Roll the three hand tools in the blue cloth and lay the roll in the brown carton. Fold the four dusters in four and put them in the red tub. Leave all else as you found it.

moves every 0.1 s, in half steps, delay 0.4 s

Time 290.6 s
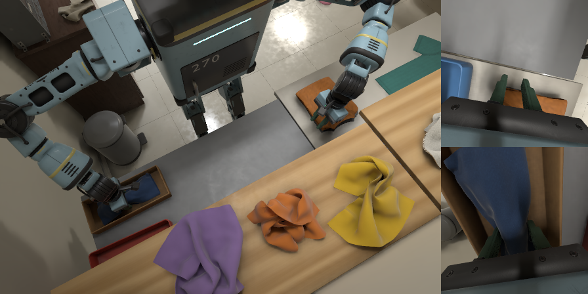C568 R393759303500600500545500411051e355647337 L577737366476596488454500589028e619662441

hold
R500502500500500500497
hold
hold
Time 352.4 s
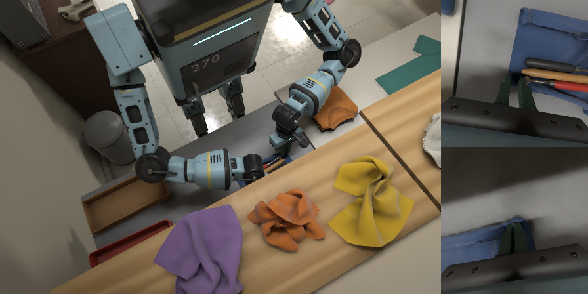C568 R522757297516593466411499455004e436696318 L549755345511597478411500455012e595696413

hold
L500500500500500500497
hold
hold
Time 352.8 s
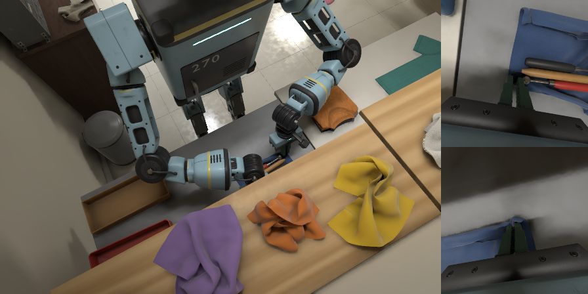C568 R522757297516593466411499455004e436696318 L549755345511597477411500455002e595696413

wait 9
R498502499 L499494507
R498504499 L496490515
R498506499 L494488516
R497504500 L491490516
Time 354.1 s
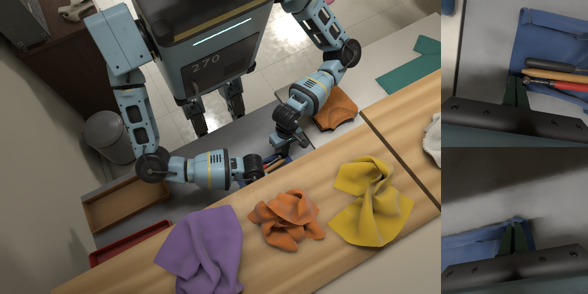C568 R522757297516593466411499455004e436696318 L549755345511597477411500455001e595696413

R497504500 L491494516
R498504499 L493498518
L493500518
R500502500 L493502518
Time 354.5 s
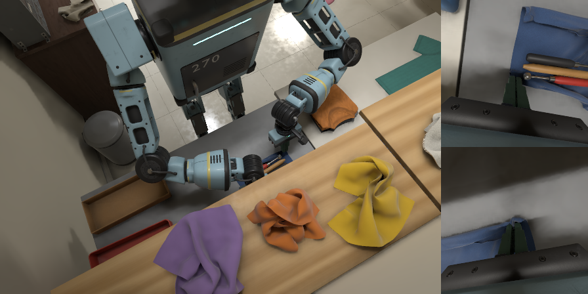C568 R521758296516593466411499455004e436697318 L548753347511597477411500455001e596696415

L493502518
L493502520
L493504520
R500502500 L492506519
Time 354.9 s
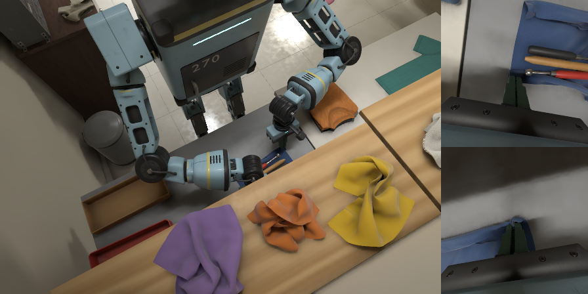C568 R521759296516593466411500455004e435697318 L546752351511597477411500455001e596697416

L491504516e502500507
L491504516e503500505
L493506518
R500502500 L493506518
